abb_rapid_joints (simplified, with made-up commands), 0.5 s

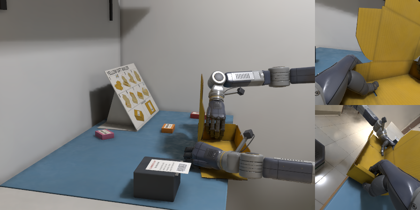R joints 24 82 -85 45 116 -78 -78, 595 -115 848, 0 -1 -100, -6 100 -1, 4, tips 15 36 123, 22 54 124, 4 56 123, -12 56 122, -27 56 109. L joints 40 39 -57 65 107 -28 -29, 666 111 839, 32 -80 -51, -89 -7 -44, 26, tips 27 -18 124, 21 -52 126, 4 -66 125, -12 -70 122, -26 -75 109. Torso joints 492. Base. Camera 609 1221 1253, 18 -96 -21, -98 -18 1
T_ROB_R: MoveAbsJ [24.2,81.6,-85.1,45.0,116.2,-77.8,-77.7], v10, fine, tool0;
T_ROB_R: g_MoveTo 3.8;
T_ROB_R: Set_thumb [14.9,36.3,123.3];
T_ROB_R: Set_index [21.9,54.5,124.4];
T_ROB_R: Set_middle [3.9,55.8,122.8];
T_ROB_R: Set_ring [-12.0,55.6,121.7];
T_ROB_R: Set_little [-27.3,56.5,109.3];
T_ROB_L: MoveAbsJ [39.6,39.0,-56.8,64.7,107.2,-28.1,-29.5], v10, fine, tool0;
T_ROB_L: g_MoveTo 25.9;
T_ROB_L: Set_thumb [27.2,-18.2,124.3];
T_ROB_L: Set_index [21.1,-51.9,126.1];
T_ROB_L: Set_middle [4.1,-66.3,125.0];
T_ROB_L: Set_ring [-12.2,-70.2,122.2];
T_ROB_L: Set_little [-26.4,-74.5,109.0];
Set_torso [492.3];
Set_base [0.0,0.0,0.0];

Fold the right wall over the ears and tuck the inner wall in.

T_ROB_R: MoveAbsJ [24.1,81.5,-85.1,45.0,116.1,-77.5,-77.6], v10, fine, tool0;
T_ROB_R: g_MoveTo 0.0;
T_ROB_R: Set_thumb [15.8,65.4,109.3];
T_ROB_R: Set_index [19.8,41.0,117.5];
T_ROB_R: Set_middle [4.2,51.1,120.2];
T_ROB_R: Set_ring [-11.6,50.2,119.6];
T_ROB_R: Set_little [-27.2,55.8,109.2];
T_ROB_L: MoveAbsJ [40.1,37.9,-58.0,66.7,104.7,-25.0,-28.3], v20, fine, tool0;
T_ROB_L: g_MoveTo 0.0;
T_ROB_L: Set_thumb [16.2,-29.1,122.7];
T_ROB_L: Set_index [20.1,-41.3,122.0];
T_ROB_L: Set_middle [4.1,-63.2,123.9];
T_ROB_L: Set_ring [-12.2,-52.0,121.4];
T_ROB_L: Set_little [-27.0,-53.7,109.0];
Set_base [0.0,-0.1,0.0];
